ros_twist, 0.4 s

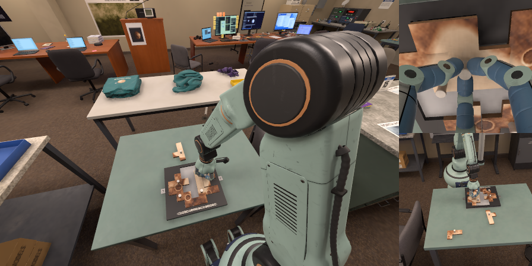R 331 37 46, 1 -1 -100, -71 70 -1, 6, tips 0 -11 146, 9 5 146, -10 5 146. Base. Camera 49 180 663, 65 -26 -71, -37 -93 0

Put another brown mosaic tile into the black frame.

twist: {linear: {x: -0.001, y: 0.000, z: -0.022}, angular: {x: 0.00, y: 0.00, z: 0.00}}
gripper: {position: 0.000}
thumb: {thumb_x: 0.000, thumb_y: 0.000, thumb_z: 0.000}
index: {index_x: 0.000, index_y: 0.000, index_z: 0.000}
middle: {middle_x: 0.000, middle_y: 0.000, middle_z: 0.000}
cmd_vel: {linear: {x: 0.000, y: 0.000}, angular: {z: 0.000}}
